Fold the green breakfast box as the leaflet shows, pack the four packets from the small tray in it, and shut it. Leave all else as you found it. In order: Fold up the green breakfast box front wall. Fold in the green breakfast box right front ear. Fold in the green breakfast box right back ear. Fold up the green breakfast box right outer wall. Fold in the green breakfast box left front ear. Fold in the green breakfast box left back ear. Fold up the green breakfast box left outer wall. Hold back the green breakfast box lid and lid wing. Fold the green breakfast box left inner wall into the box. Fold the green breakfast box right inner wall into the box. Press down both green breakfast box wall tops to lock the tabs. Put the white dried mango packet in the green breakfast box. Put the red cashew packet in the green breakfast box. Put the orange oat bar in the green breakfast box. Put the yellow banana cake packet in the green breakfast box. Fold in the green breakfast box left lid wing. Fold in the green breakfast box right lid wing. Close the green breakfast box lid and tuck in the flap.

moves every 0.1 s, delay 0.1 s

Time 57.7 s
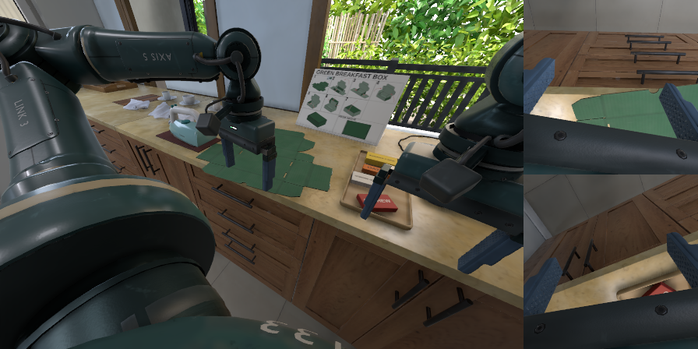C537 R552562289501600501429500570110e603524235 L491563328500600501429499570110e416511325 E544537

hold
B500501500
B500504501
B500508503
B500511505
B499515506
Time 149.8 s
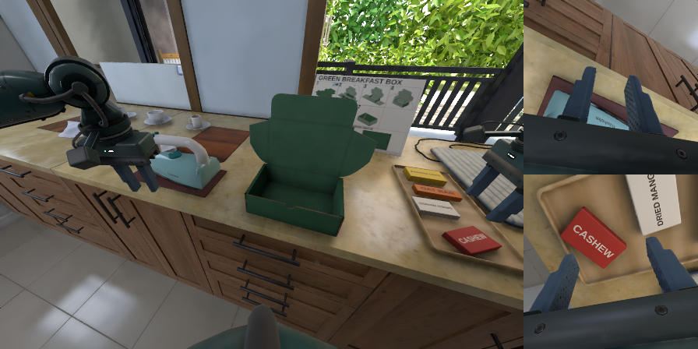C536 R615573317500600500539500592071e632542247 L433569326501600509400500503031e377528273 E500536

B510489536
B506494520
hold
hold
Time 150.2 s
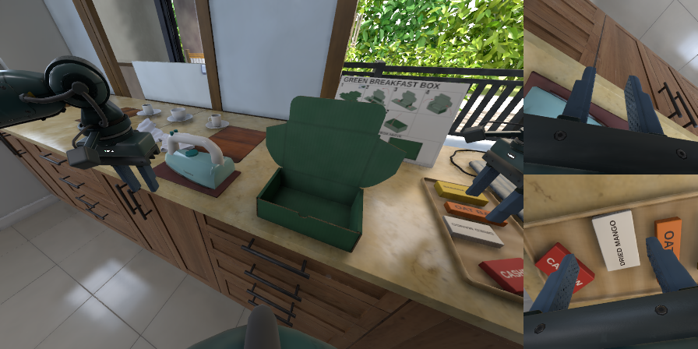C536 R615573317500600500539500592071e632542247 L433569326501600509400500503031e376528273 E500536

hold
hold
hold
hold
R505511499500500500497
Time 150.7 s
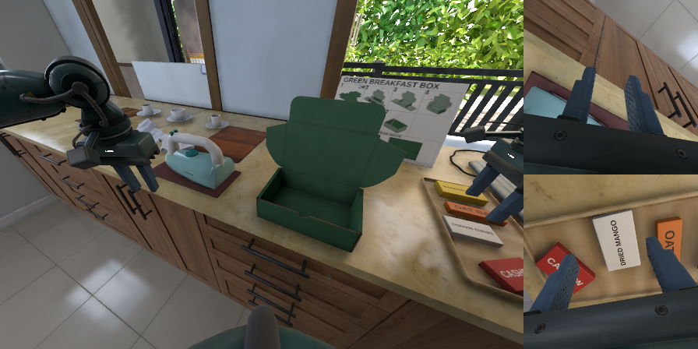C536 R615573317500600500539500592071e632542247 L433569326501600509400500503031e377528274 E500536

R510523498500499500497
R513528497
R512527498
R509528498
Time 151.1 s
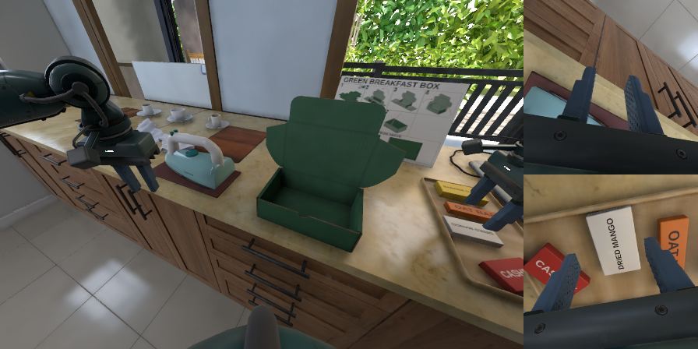C536 R619582316500600500538500593068e632545243 L433569327501600509400500503031e377528274 E500536

R506527498
R503521499
R501514500500500500497
R500507500
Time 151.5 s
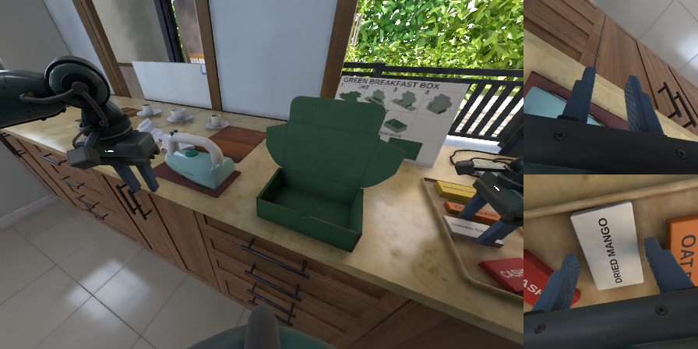C536 R622593316500600500538500593068e633546241 L433569327501600509400500503031e377528274 E500536

R500502500500500500497
R500500500500500500497
R500500500500500500497
R500500500500500500497
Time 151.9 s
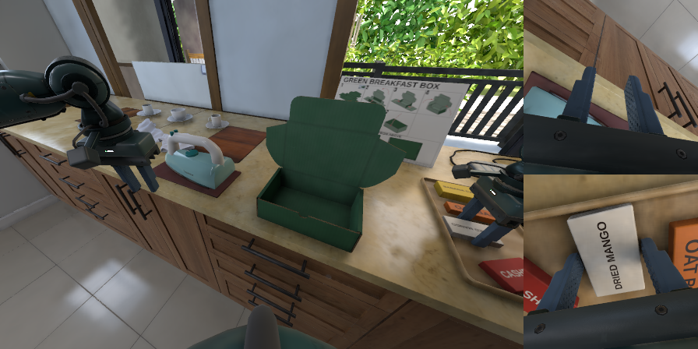C536 R622594316500600500538500593060e633546241 L433569327501600509400500503031e377528274 E500536

R500500500500500500497
R500500500500500500497
R500500500500500500497
R500500500500500500497
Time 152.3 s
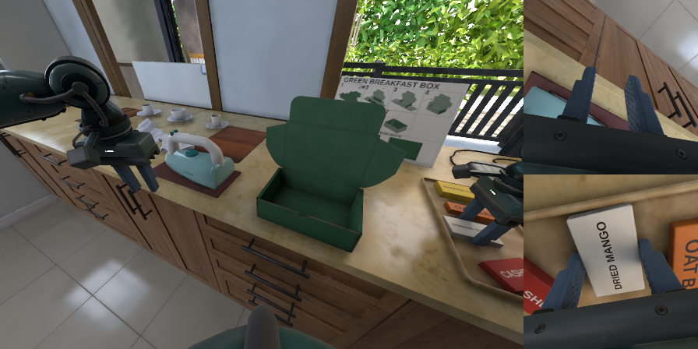C536 R622594315500600500538500593055e633546241 L433569327501600509400500503031e377528274 E500536

hold
R500500500500500500497
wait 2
R500499500
R500493500500500500497
R499485501
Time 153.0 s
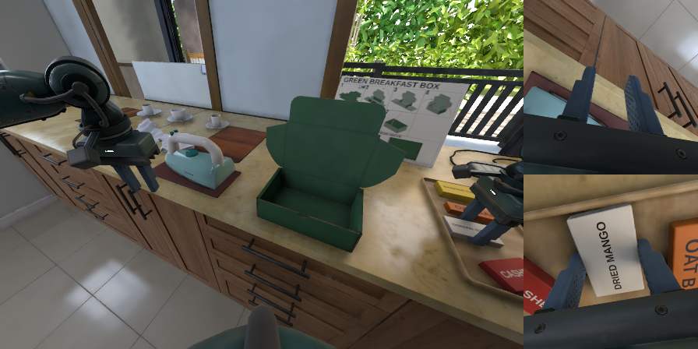C536 R622593315500600500538500593054e633546241 L433569326501600509400500503031e377528274 E500536

R497475502
R495470502
R497478501
hold
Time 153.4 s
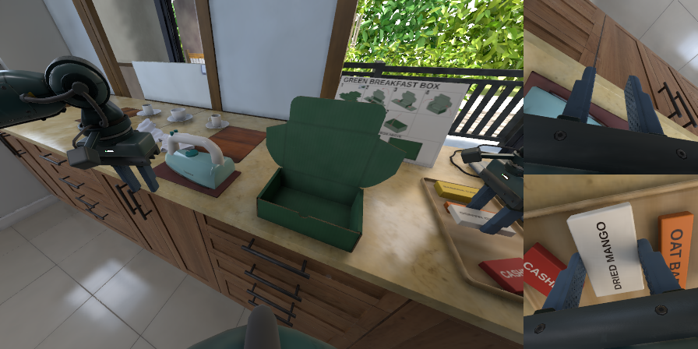C536 R620582316500600500538500593054e633545243 L433569327501600509400500503031e377528274 E500536

hold
hold
R477485492500493501500
R456471485500485501500
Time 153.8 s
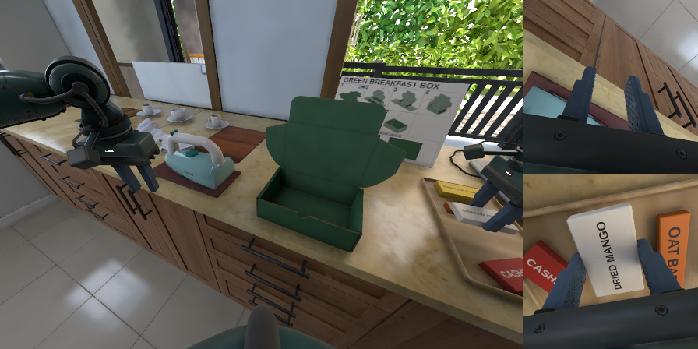C536 R617580315500600500534500594054e632545243 L433569326501600509400500503031e376528273 E500536

R448471484500475500500
R450481487500467500500
R454490491500462500500
R458495493500461501500e496490514
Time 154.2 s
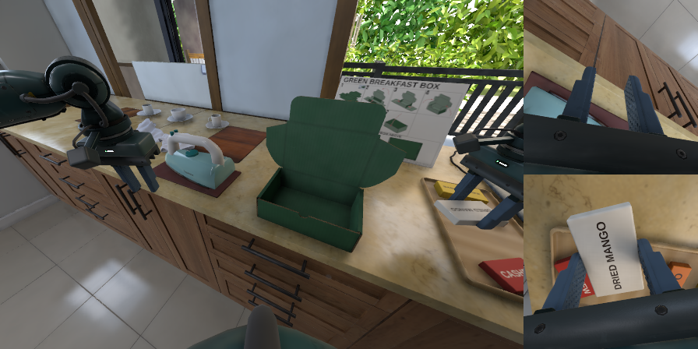C536 R596571309501600500490500599054e632542247 L433569327501600509400500503031e377528274 E500536

R460498494500462501500
R460498496500462501500
R457499499499462501500
R452499504500463501500
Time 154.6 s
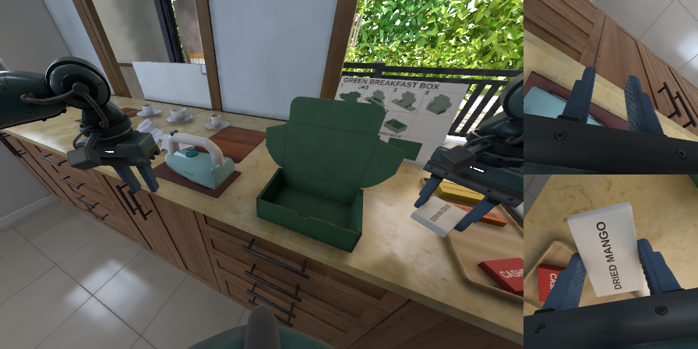C536 R578570307500600500437500578054e629538256 L433570327501600509400500503031e377528274 E500536

R445499512500467500500
R441499520500473500500e471481552
R441499528500483501500
R443499534500491501500
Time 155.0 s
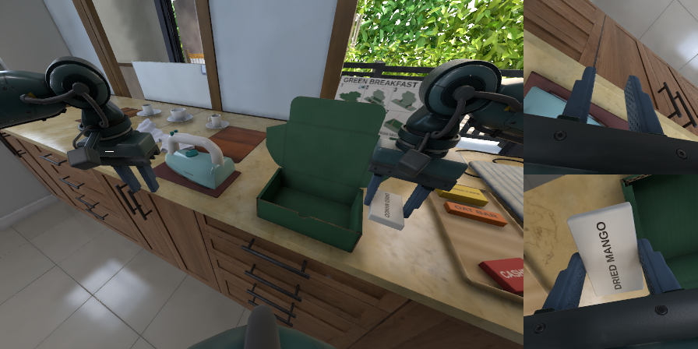C536 R554570315500600500412500547054e617531278 L433569326501600509400500503031e377528274 E500536

R444500537
R446503539
R449511539501501500500e451496536
R453523536e454502530
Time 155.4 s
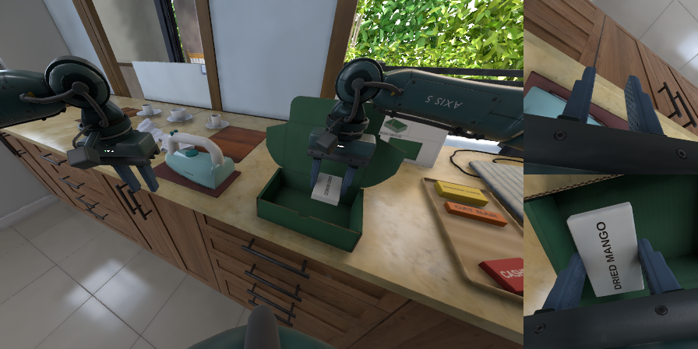C536 R530572331500600499410501543054e596528297 L433569326501600509400500503031e377528274 E500536

R465540528
R480553519
R493545510
R499528504
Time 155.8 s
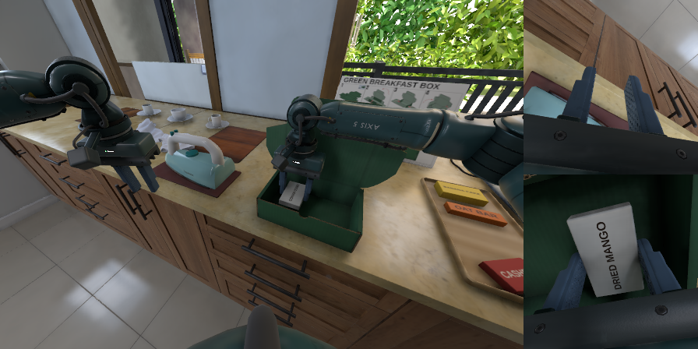C536 R519590339500600499410501543054e586536304 L433569326501600509400500503031e377528273 E500536

R501514501
R501509500501501500514
hold
R501502500500500500500
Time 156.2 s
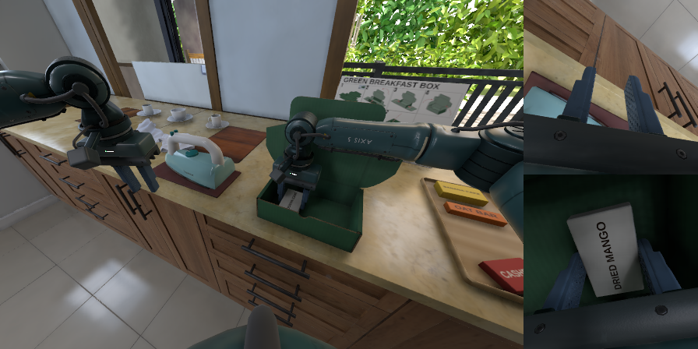C536 R519595339500600500410500544062e586538304 L433569326501600509400500503031e377528274 E500536

hold
R500500500
hold
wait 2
R505472496
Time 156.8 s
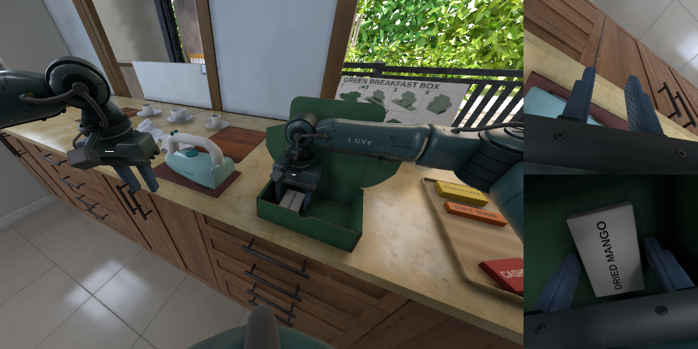C536 R519595339500600500410500544068e586538304 L433569327501600509400500503031e377528274 E500536

R511446491500500500503
R523442483
R535456474e533480476
R546472467e544489468
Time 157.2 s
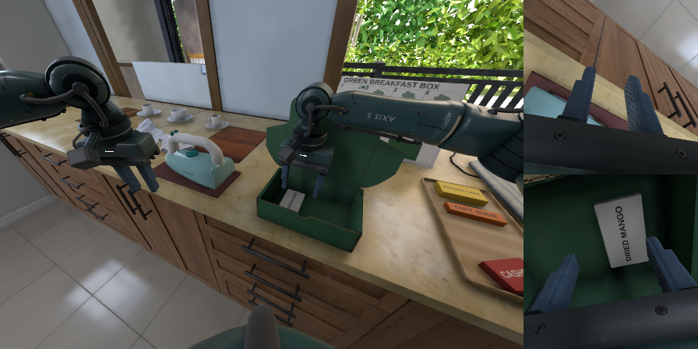C536 R526575334500600501410500544071e596529298 L433570327501600509400501503031e377528274 E500536

R552486462e549499462
R555496460499501500500
R556500461499502500500
R557502462499507500500
